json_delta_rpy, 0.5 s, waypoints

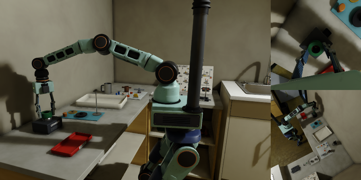R 700 0 103, 0 0 -100, -68 -73 0, 57. Camera 81 944 494, 11 -96 -24, -99 -12 1

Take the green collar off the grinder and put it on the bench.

{"arm": {"position": {"x": 0.2, "y": -0.7, "z": 4.6}, "rotation": {"roll": 0.0, "pitch": 0.1, "yaw": 46.4}, "grip": 0.30}}
